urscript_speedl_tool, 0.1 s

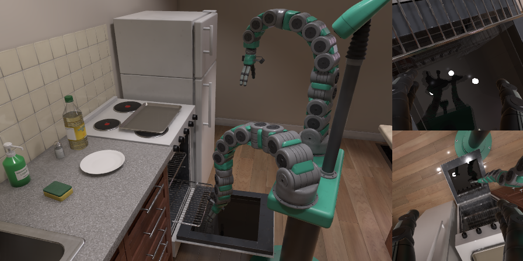R 294 505 1588, 0 100 0, -53 0 -85, 126, tips 0 -75 146, 12 74 147, -12 74 147. L 116 1347 1414, -12 91 41, 65 -24 72, 126, tips 0 75 145, 12 -74 147, -12 -74 147. Camera 1670, 0 46 89, 100 1 0

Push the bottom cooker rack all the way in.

speedl(in_tool([0.000, 0.000, 0.000, 0.00, 0.00, 0.00]), a=5) # right
rq_move(0) # right
set_thumb([0.000, 0.000, 0.000]) # right
set_index([0.000, 0.000, 0.000]) # right
set_middle([0.000, 0.000, 0.000]) # right
speedl(in_tool([0.124, -0.078, 0.040, -0.01, 0.06, 0.01]), a=5) # left
rq_move(0) # left
set_thumb([0.000, 0.000, 0.000]) # left
set_index([0.000, 0.000, 0.000]) # left
set_middle([0.000, 0.000, 0.000]) # left
